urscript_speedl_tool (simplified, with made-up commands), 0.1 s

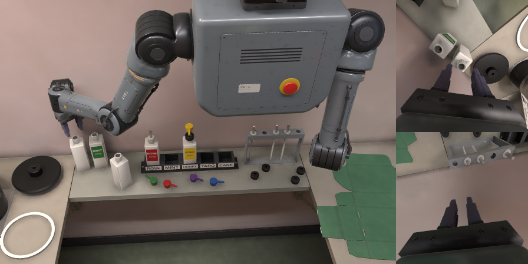R 419 971 1192, -5 89 45, -100 -1 -8, 24. L -485 1103 1134, -2 100 2, -74 0 -67, 46. Base. Camera 1336, 1 70 71, 100 -1 0

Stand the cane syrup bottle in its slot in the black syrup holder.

right: speedl(in_tool([0.000, 0.000, 0.000, 0.00, 0.00, 0.00]), a=5)
right: rq_move(189)
left: speedl(in_tool([-0.024, 0.003, 0.055, -0.01, 0.11, 1.19]), a=5)
left: rq_move(130)
set_base([0.000, 0.000, 0.00])
